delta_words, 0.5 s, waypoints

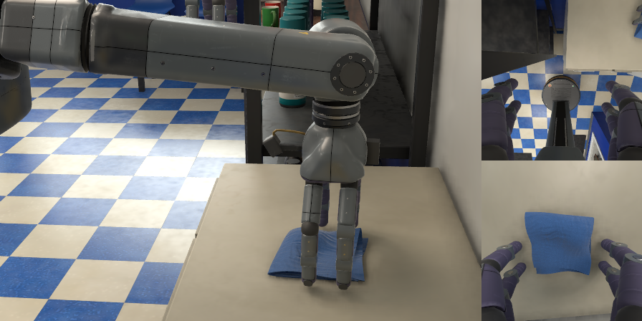R 114 442 786, 0 100 0, 22 0 98, 140, tips 22 -80 176, 22 79 176, -22 80 176, -22 -79 176. L -54 214 1170, 0 100 0, -12 0 -99, 151, tips 22 88 176, 22 -88 176, -22 -88 176, -22 88 176. Camera 479, -1 37 93, 100 3 0

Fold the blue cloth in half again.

R left 7 up 63 close 1t500500500i500501500m500500500r500500500 L right 0
